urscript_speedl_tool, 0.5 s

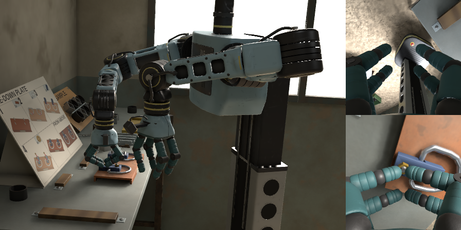R -197 513 1332, 0 100 0, 97 0 24, 3, tips 19 -10 109, 19 10 109, -19 9 109, -19 -9 109. L -26 375 987, 1 100 -1, -70 1 72, 33, tips 19 25 131, 19 -25 131, -19 -25 131, -19 25 131. Base. Camera 546, 1 24 97, 100 -4 0

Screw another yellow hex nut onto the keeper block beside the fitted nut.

speedl(in_tool([0.020, -0.033, 0.001, 0.00, 0.00, 2.24]), a=5) # right
rq_move(255) # right
set_thumb([0.000, 0.008, -0.004]) # right
set_index([0.000, -0.008, -0.007]) # right
set_middle([0.000, -0.009, -0.007]) # right
set_ring([0.000, 0.008, -0.007]) # right
speedl(in_tool([0.000, 0.000, 0.000, 0.00, 0.00, 0.00]), a=5) # left
rq_move(179) # left
set_thumb([0.000, 0.000, 0.000]) # left
set_index([0.000, 0.000, 0.000]) # left
set_middle([0.000, 0.000, 0.000]) # left
set_ring([0.000, 0.000, 0.000]) # left
set_base([0.000, 0.000, 0.000])
